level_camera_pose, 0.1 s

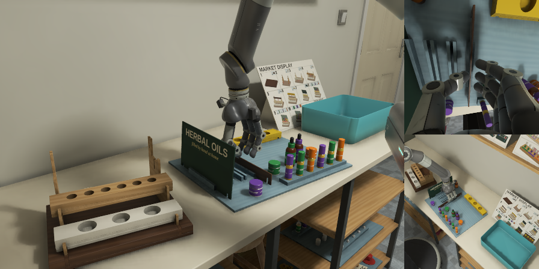R 127 401 963, 10 99 6, 83 -12 55, 11, tips 0 -17 174, 30 16 177, 0 18 177, -30 17 177. Base. Camera 475, 0 34 94, 100 0 0
R532600491510599506583488555011t500500500i500500500m500500500r500500500 B500500500

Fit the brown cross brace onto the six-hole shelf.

R531604491510599506583488555010t500496502i500502501m500501501r500502501
